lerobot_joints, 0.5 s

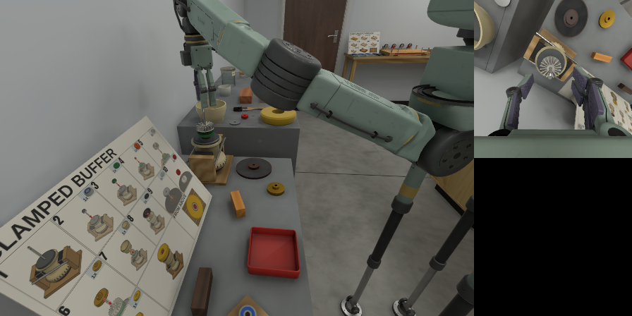R joints -11 114 79 65 71 110 91, 748 -246 266, -1 0 -100, -48 88 1, 69. Torso joints 612. Camera 620 438 470, 4 -85 -52, -100 -3 -4
{"j1.pos": -10.9, "j2.pos": 114.1, "j3.pos": 79.0, "j4.pos": 65.3, "j5.pos": 71.2, "j6.pos": 109.7, "j7.pos": 91.5, "grip.pos": 58, "t1.pos": 611.8}

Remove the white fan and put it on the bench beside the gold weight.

{"j1.pos": -13.3, "j2.pos": 108.6, "j3.pos": 81.7, "j4.pos": 72.7, "j5.pos": 74.5, "j6.pos": 103.1, "j7.pos": 89.0, "grip.pos": 58, "t1.pos": 611.9}
